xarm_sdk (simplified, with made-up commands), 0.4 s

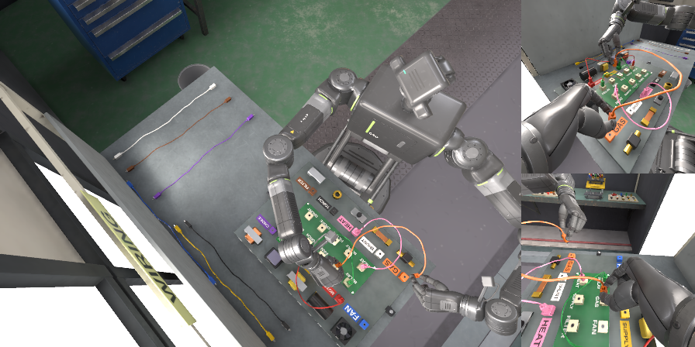R 563 81 132, -47 25 -85, 47 88 -1, 2, tips 17 34 124, 17 57 126, 6 45 62, -10 43 55, -22 41 51. L 455 305 129, -38 -48 -79, -74 67 -5, 2, tips 15 -33 124, 16 -56 126, 6 -45 63, -10 -43 56, -22 -42 51. Base. Camera 738 -86 1169, -27 -19 -94, -56 83 -1
right.set_servo_cartesian([562.8, 81.0, 132.3, -179.6, -32.1, 151.5])
right.set_gripper_position(15)
right.move_thumb(16.5, 34.3, 124.0)
right.move_index(17.3, 56.5, 125.8)
right.move_middle(6.4, 45.4, 62.5)
right.move_ring(-10.0, 43.0, 55.5)
right.move_little(-21.7, 41.5, 50.8)
left.set_servo_cartesian([454.7, 305.1, 128.8, -176.5, -37.8, -134.1])
left.set_gripper_position(21)
left.move_thumb(14.7, -33.4, 124.0)
left.move_index(15.9, -56.2, 126.0)
left.move_middle(6.3, -45.4, 62.6)
left.move_ring(-10.3, -42.9, 56.2)
left.move_little(-21.8, -41.7, 51.1)
base.move(0.0, 0.0, 0.0)

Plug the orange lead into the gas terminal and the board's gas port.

right.set_servo_cartesian([566.6, 89.7, 82.1, -179.9, -33.1, 152.6])
right.set_gripper_position(0)
right.move_thumb(19.2, 51.4, 118.0)
right.move_index(19.6, 38.7, 118.6)
right.move_middle(6.4, 44.6, 63.1)
right.move_ring(-10.1, 43.3, 55.3)
right.move_little(-21.2, 41.2, 51.4)
left.set_servo_cartesian([453.3, 309.9, 74.8, -176.3, -38.6, -134.5])
left.set_gripper_position(4)
left.move_thumb(15.7, -40.5, 122.0)
left.move_index(16.9, -48.3, 123.0)
left.move_middle(6.3, -45.4, 63.6)
left.move_ring(-10.4, -43.1, 55.8)
left.move_little(-21.1, -40.9, 51.9)
base.move(0.0, 0.1, 0.0)
